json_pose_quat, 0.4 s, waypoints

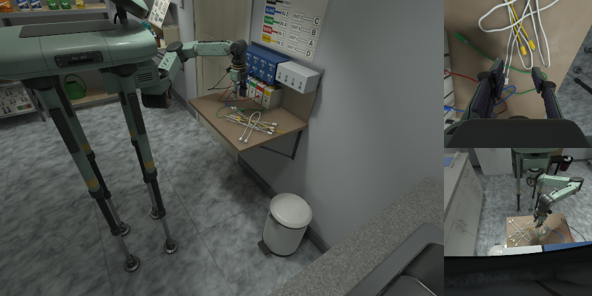R 667 -27 936, 5 -7 -100, -97 -23 -3, 48. Base. Camera -9 -960 1495, 41 66 -63, 86 -51 2
{"arm": {"position": [0.667, -0.027, 0.936], "rotation": [0.014, 0.783, -0.621, 0.040], "gripper": 0.048}, "base": [0.000, 0.000, 0.000]}

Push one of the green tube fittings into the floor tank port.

{"arm": {"position": [0.750, -0.044, 0.972], "rotation": [0.001, 0.893, -0.443, 0.078]}}
